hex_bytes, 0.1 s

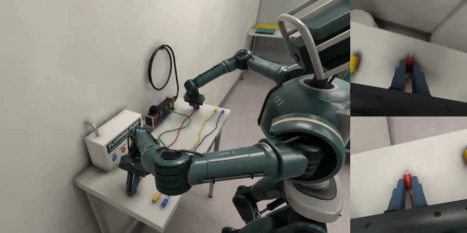R 124 642 1090, 22 87 45, 90 0 -45, 13. L -171 642 489, -20 88 -44, -90 1 43, 13. Base. Camera 1508, -1 55 84, 100 1 0

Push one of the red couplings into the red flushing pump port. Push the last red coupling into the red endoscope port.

82480175D8028017E8FFB8308077817DD80282EFFF800800800
